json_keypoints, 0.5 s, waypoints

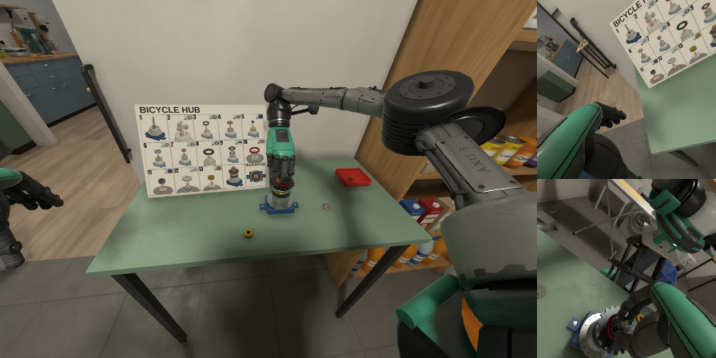R 512 -270 133, 0 0 -100, -95 30 0, 17, tips 16 31 124, 24 62 125, 6 63 125, -10 43 56, -22 41 50. L 451 213 195, 0 0 -100, -100 0 0, 96, tips 15 12 123, 21 -106 124, 4 -106 125, -13 -107 122, -28 -104 102. Base. Camera 143 -37 447, 71 -36 -61, -41 -91 6
{"right": {"points": [511.6, -270.0, 253.1, 529.3, -276.0, 133.1, 494.0, -264.9, 133.1], "thumb": [15.7, 30.6, 124.2], "index": [24.1, 61.9, 125.1], "middle": [6.1, 63.2, 125.0], "ring": [-10.2, 42.7, 55.9], "little": [-21.8, 41.4, 50.5]}, "left": {"points": [450.6, 212.7, 314.6, 392.5, 213.1, 194.6, 508.5, 213.1, 194.6], "thumb": [15.1, 12.0, 123.1], "index": [21.1, -105.7, 124.2], "middle": [4.0, -106.2, 125.3], "ring": [-12.5, -106.9, 121.5], "little": [-28.1, -104.4, 102.2]}, "base": [0.0, 0.0, 0.000]}

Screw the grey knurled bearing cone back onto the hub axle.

{"right": {"points": [509.5, -270.9, 252.6, 511.1, -282.2, 132.6, 507.8, -260.2, 132.5], "thumb": [17.8, 49.8, 118.0], "index": [22.1, 51.6, 121.8], "middle": [5.6, 54.3, 120.7], "ring": [-10.1, 42.2, 56.3], "little": [-21.1, 40.6, 51.1]}, "left": {"points": [450.9, 212.0, 314.5, 392.8, 212.6, 194.5, 508.8, 212.6, 194.4]}}
